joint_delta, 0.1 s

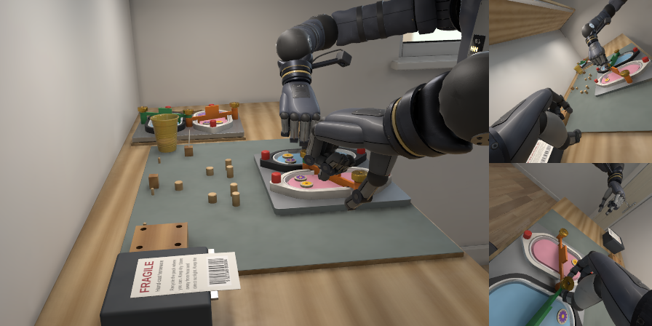R joints 78 31 -86 100 91 -55 -21, 480 9 72, 0 -1 -100, 7 100 -1, 12, tips 15 27 124, 15 65 125, 7 43 68, -10 40 61, -21 40 55. L joints 33 71 -25 86 128 -67 -67, 525 367 147, 19 -36 -91, -42 81 -41, 22, tips 15 -21 124, 15 -72 125, 6 -43 74, -10 -40 66, -22 -39 59. Torso joints 636. Base. Camera 683 868 360, -8 -94 -33, -99 10 -3

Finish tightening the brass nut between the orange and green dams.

R512519472581305523837488t502511498i501489497m500500498r500501497l500500498 L500500500500500500500499t500501500i501500500m500500500r500500500l500500500 B500500500
